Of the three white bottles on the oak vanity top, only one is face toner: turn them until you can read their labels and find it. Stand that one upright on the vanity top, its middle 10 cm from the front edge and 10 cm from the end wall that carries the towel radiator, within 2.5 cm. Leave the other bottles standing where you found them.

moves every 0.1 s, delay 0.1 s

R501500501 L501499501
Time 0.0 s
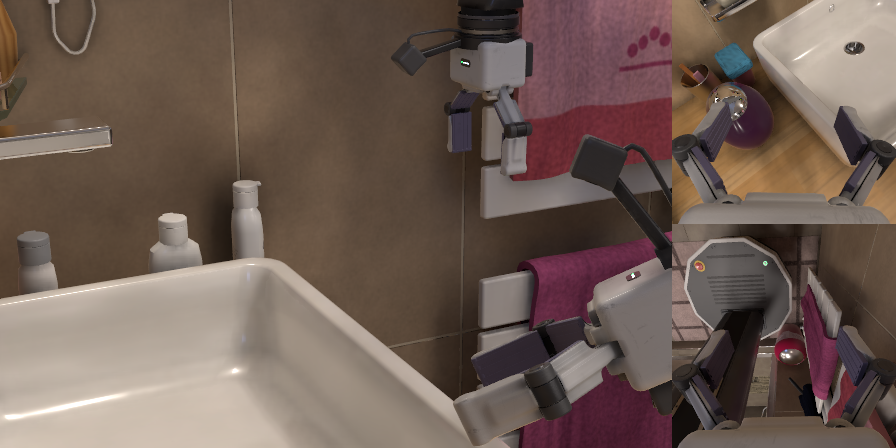C518 R540576539500600500459500591096e489470513 L519571392411545509520521596096e556470376

R498500501500502501500
R494500501501504502500
R488501502501508503500
R482501502502512505500
R477501503502516507500
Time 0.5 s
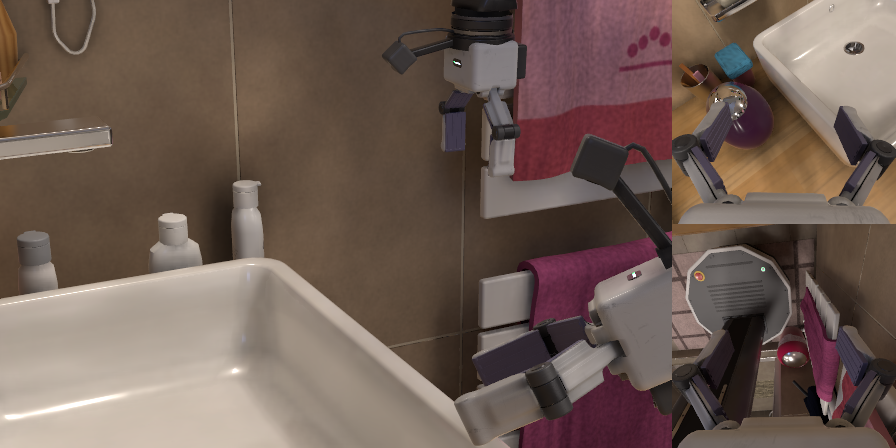C518 R536577539497600502467498594096e489468513 L519571392411546509520521596096e557470376

R475501503503518507500
R475502503503518507500
R475502502503518507500
R477501503503518508500
R477501503503517508500
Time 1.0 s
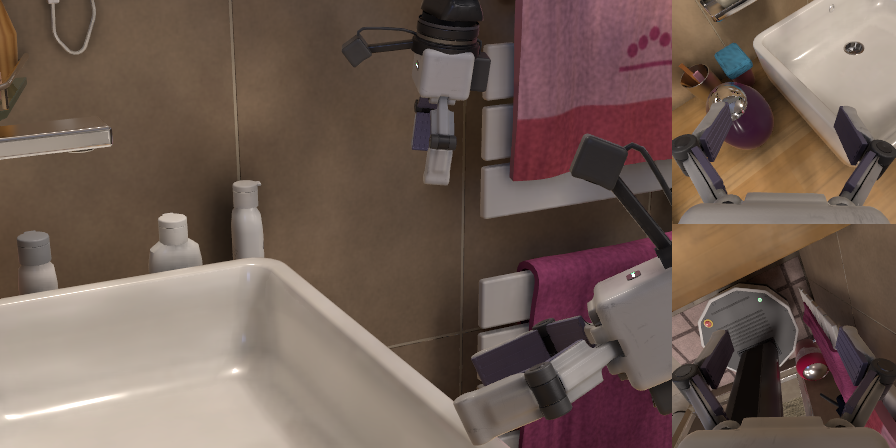C518 R523577540487599509498490600096e488463514 L519571392411546509520521596096e557470376

R477501503503517507500
R477501502503518507500
R478501503503518507500
R477501503503518508500
R477501503503517508500
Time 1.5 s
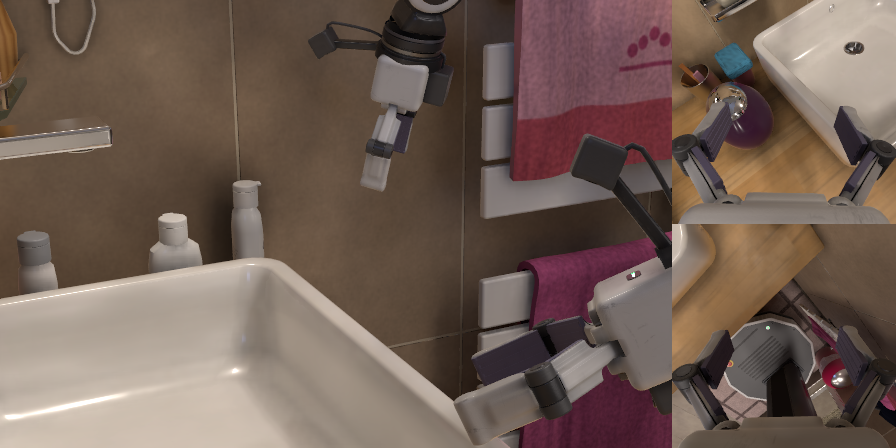C518 R511578542479596520531487594096e489459513 L519571392411546509520521596096e557470376

R478501502504517507500
R479501502503517507500
R478501502503518508500
R477501503503518508500
R477501503503517507500
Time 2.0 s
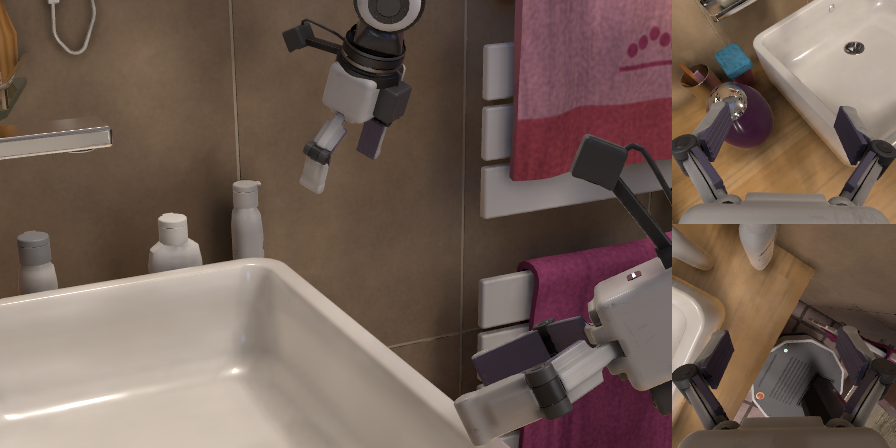C518 R498579543475591534563488577096e489456512 L519571392411546509520521596096e557470376

R477501504503517507500
R478501504503518507500
R477501503503518507500
R477501503503517507500
R477501503503517507500
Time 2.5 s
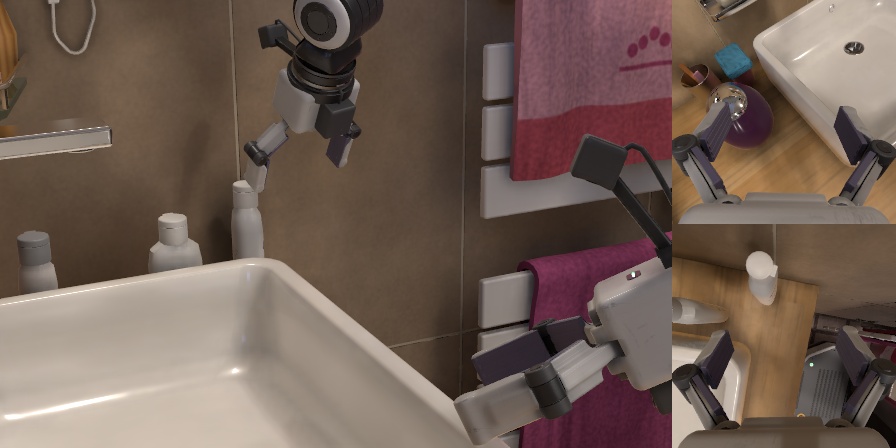C518 R487579544477586545583493556096e489455513 L519571392411546509520521596096e557470376

R478501503503516507500
R481501502503514506500
R486500502502510505500
R492500502501506503500
hold
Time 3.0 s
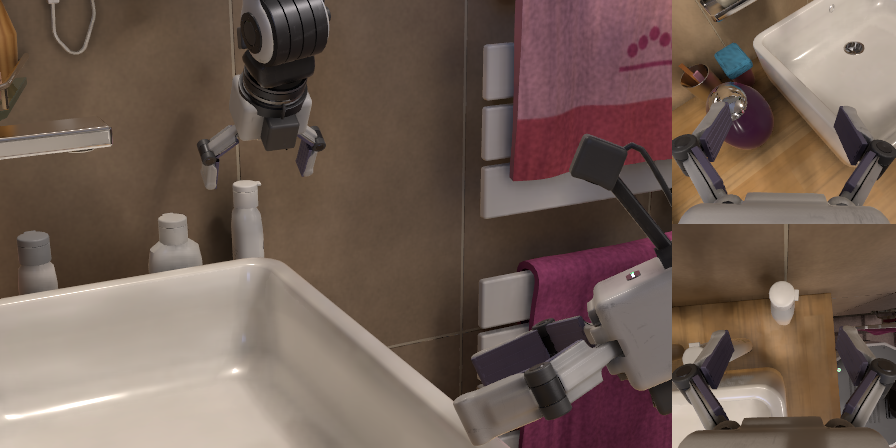C518 R477580545481582554594499534096e488457515 L519571392411546509520521596096e557470376

hold
hold
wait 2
R501499502
hold
hold
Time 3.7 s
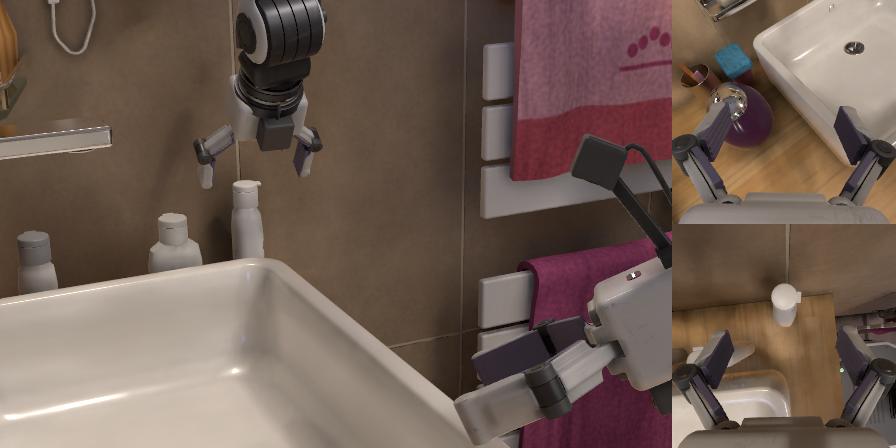C518 R477580545481582554594500533096e487457516 L519571392411546509520521596096e557470376

R501501502500500500466
R500505505
R499511509
R497520515
R495526519
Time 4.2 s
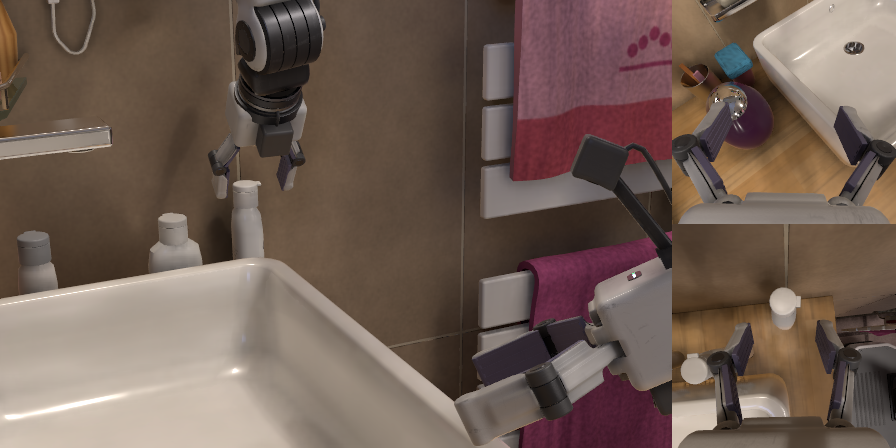C518 R477583547481582554594499533062e487459517 L519571392411546509520521596096e557470376

R495526520
R495522517
R497516513
R498511509
R500506505
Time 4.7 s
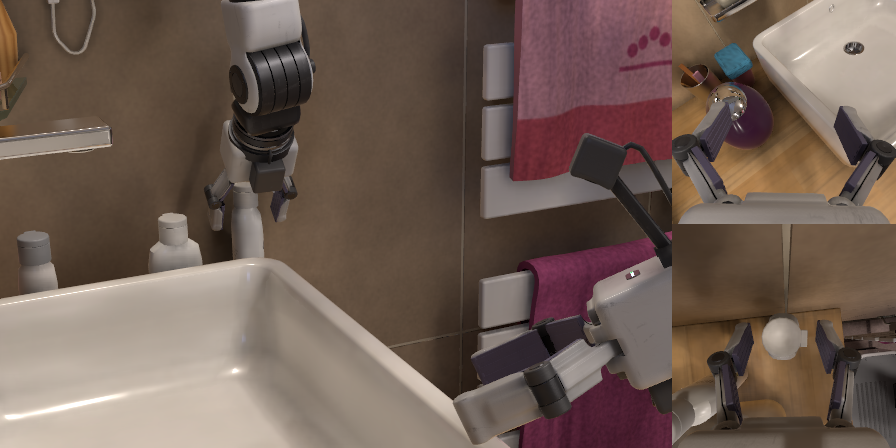C518 R474594556482582554594499533062e484471526 L519571392411546509520521596096e557470376

hold
hold
R501500500500500500460
R501500500500500500460
R501500501500500501460
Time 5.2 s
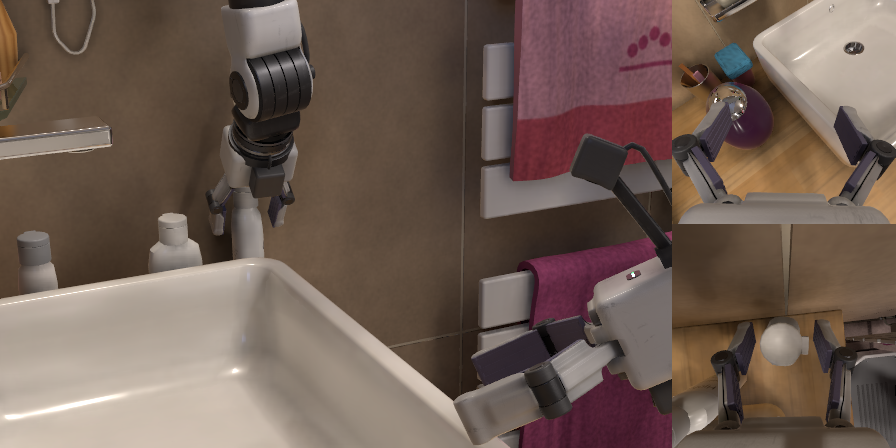C518 R474596556481582554594500533049e483473527 L519571392411546509520521596096e557470376

R501499501500500501462
hold
hold
R501494500
R502488499
R506484493
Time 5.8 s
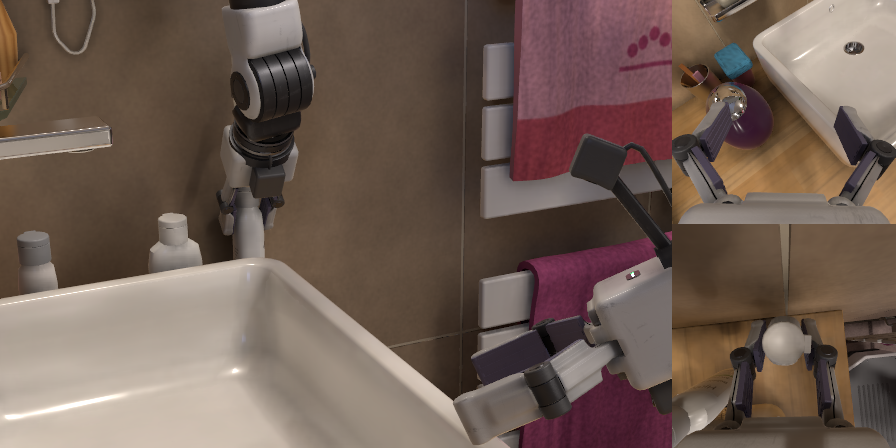C518 R474595556481582554594500533033e483472526 L519571392411546509520521596096e557470376

R510484488
R512489486
R510495489
R506499494
hold
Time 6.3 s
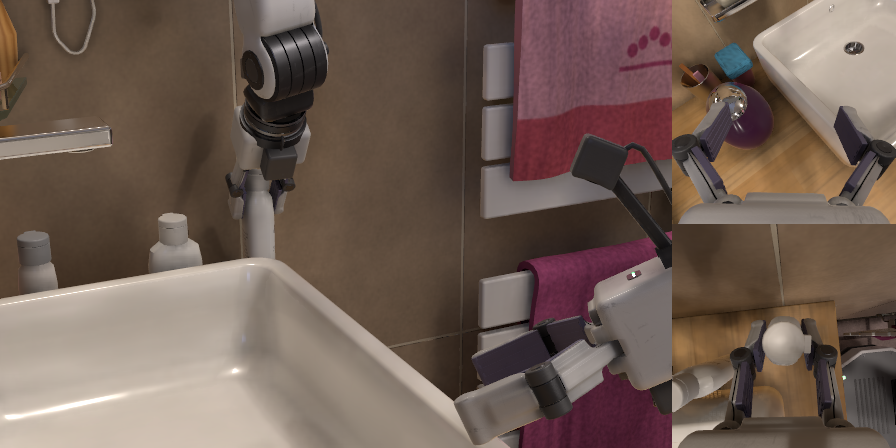C518 R477589551480582554594500533033e485466520 L519571392411546509520521596096e557470376

hold
hold
hold
R506499494
R511501488
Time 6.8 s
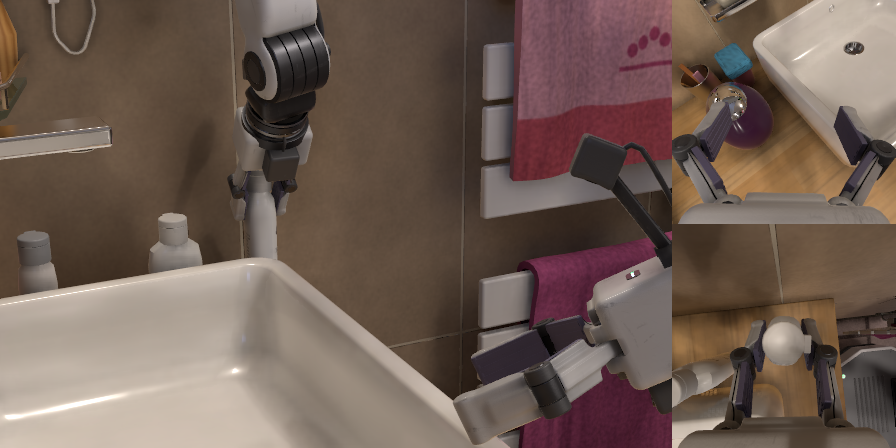C518 R478589550481582554594500533033e485466520 L519571392411546509520521596096e557470376

R513509486
R511516488
R506516493
R502510498
R501505501
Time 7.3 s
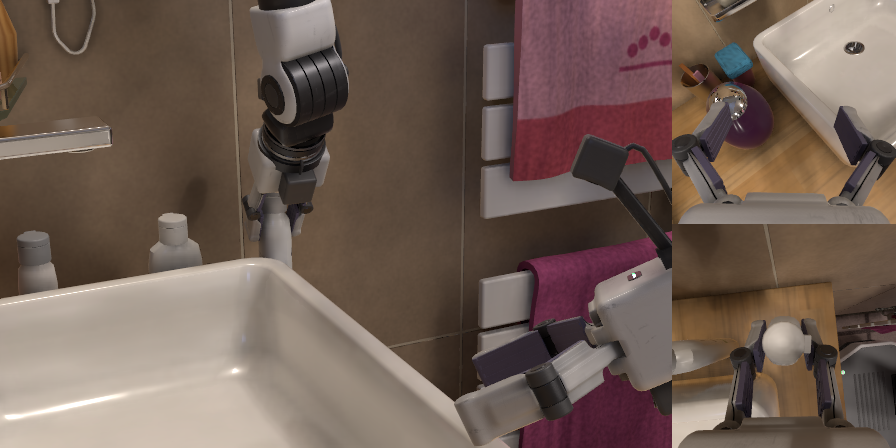C518 R482594544481581555594500533033e489472513 L519571391411546509520521596096e557470376

hold
hold
R501500501
hold
R501500501499500499528
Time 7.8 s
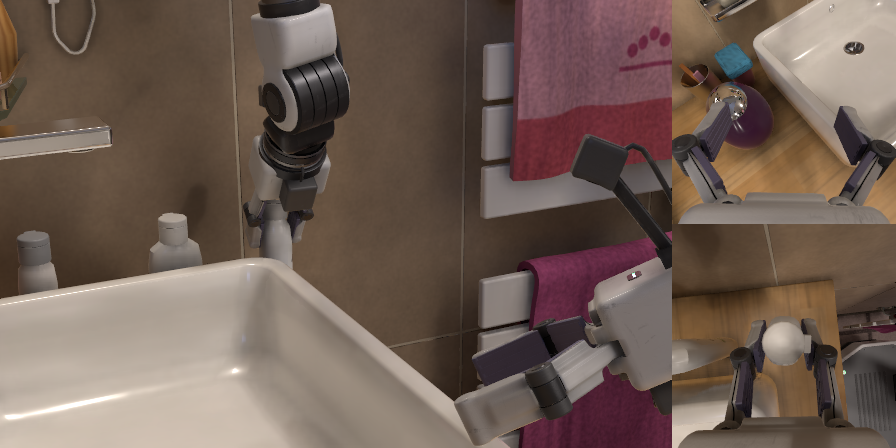C518 R482596544480582554594500533033e489473513 L519571392411546509520521596096e557470376

hold
hold
hold
R501496499
R503490495
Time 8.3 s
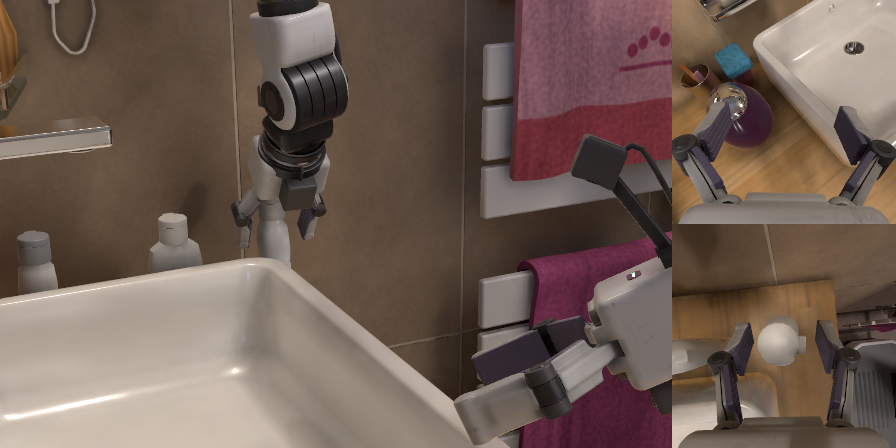C518 R482596544481582554594500533061e489473513 L519571392411546509520521596096e557470376

R505479489500500500534
R507466483
R508458481
R508454482
R507458486
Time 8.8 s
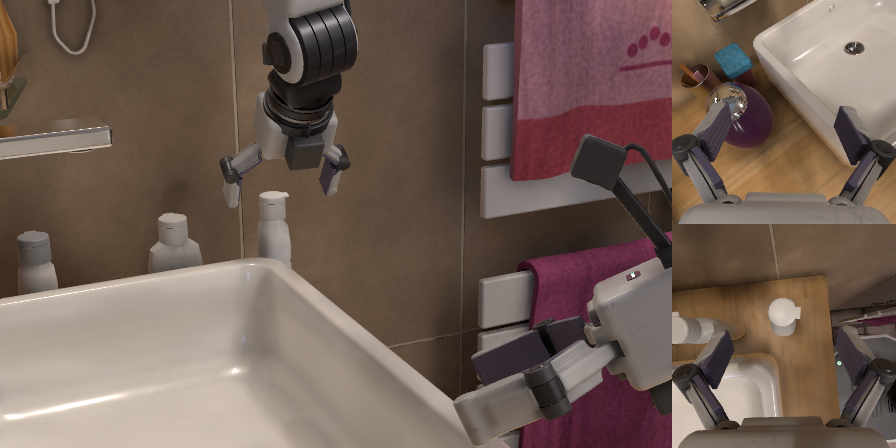C518 R485581537481582554594500534095e493460506 L519571392411546509520521596096e557470376

R505469491
R503482496
R501493500
hold
R501500502
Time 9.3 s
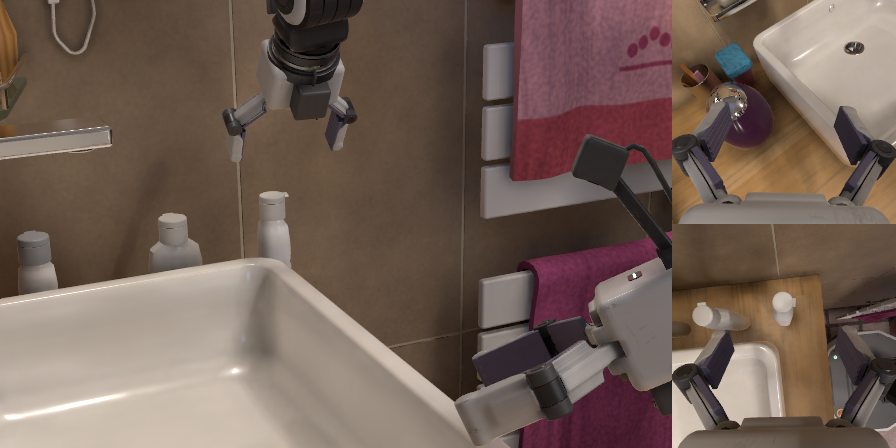C518 R486570533481582554594500533095e499447499 L519571392411546509520521596096e557470376

hold
hold
hold
hold
hold
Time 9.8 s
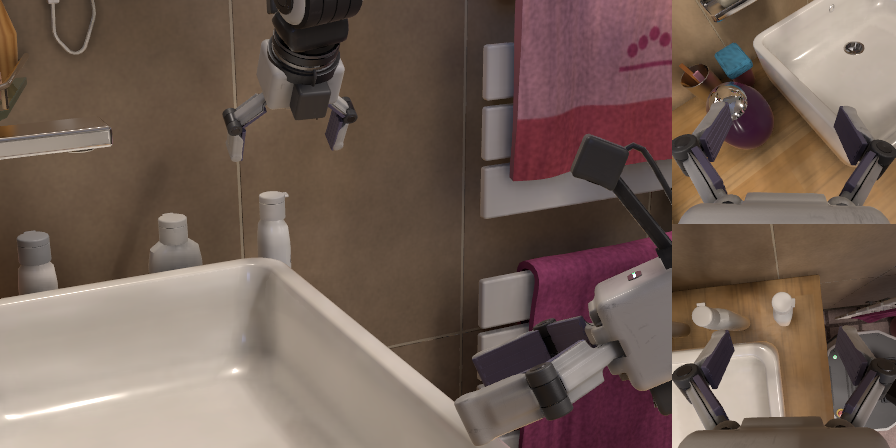C518 R486569533481582554594500533095e499447499 L519571392411546509520521596096e557470376

hold
hold
hold
hold
hold
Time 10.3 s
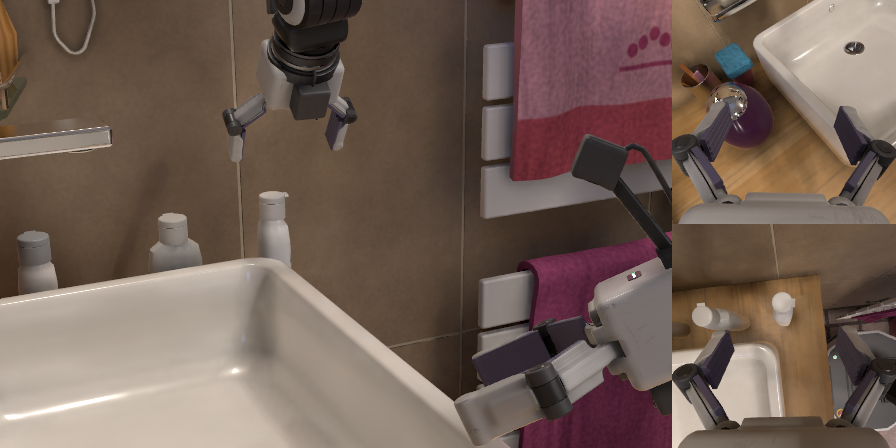C518 R486570533481582554594500533095e499447499 L519571392411546509520521596096e557470376

done
